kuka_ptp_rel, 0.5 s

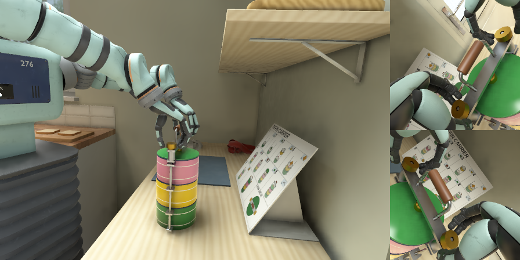R joints 104 20 -94 81 88 -56 74, 496 127 1116, 0 -1 -100, 82 57 0, 32, tips 13 17 104, 20 61 105, 5 62 105. L joints 45 73 -38 122 82 -88 80, 460 267 1117, 0 0 -100, -100 7 0, 32, tips 13 -17 104, 20 -62 105, 5 -62 105. Torso joints 376. Base. Camera 768 -348 1259, -39 90 -19, 91 41 4

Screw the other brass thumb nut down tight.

R: PTP_REL {A1 -0.04, A2 0.15, A3 -0.01, A4 0.11, A5 -0.04, A6 0.08, A7 -0.04}
R: GRIP(24.1)
R: SET_thumb({thumb_x 0.7, thumb_y 9.1, thumb_z -1.2})
R: SET_index({index_x 0.0, index_y -4.3, index_z 0.0})
R: SET_middle({middle_x 0.0, middle_y -4.9, middle_z 0.0})
L: PTP_REL {A1 0.17, A2 -0.14, A3 -0.12, A4 -0.02, A5 0.01, A6 -0.19, A7 0.14}
L: GRIP(16.8)
L: SET_thumb({thumb_x -0.5, thumb_y -7.8, thumb_z -0.8})
L: SET_index({index_x 0.0, index_y 7.4, index_z 0.0})
L: SET_middle({middle_x -0.1, middle_y 6.7, middle_z -0.7})
